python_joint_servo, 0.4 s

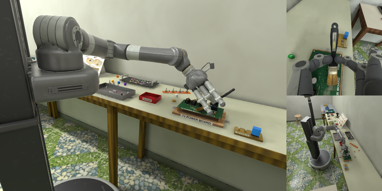R joints -52 100 -87 113 88 47 72, 654 -234 901, 37 -67 -64, -84 -54 8, 4, tips 0 -17 157, 30 112 168, 0 10 160, -30 106 172. Torso joints 765. Camera -12 -619 1171, 52 78 -36, 84 -54 5
arm.servo_j([-0.911, 1.748, -1.510, 1.969, 1.544, 0.826, 1.248])
arm.gripper.move(0.004)
arm.move_thumb(0.000, -0.017, 0.157)
arm.move_index(0.030, 0.112, 0.168)
arm.move_middle(0.000, 0.010, 0.160)
arm.move_ring(-0.030, 0.106, 0.172)
torso.move(0.765)

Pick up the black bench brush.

arm.servo_j([-0.949, 1.763, -1.518, 1.959, 1.500, 0.834, 1.317])
arm.gripper.move(0.000)
arm.move_thumb(0.000, -0.005, 0.150)
arm.move_index(0.030, 0.110, 0.169)
arm.move_middle(0.000, -0.010, 0.146)
arm.move_ring(-0.030, 0.110, 0.169)
torso.move(0.766)
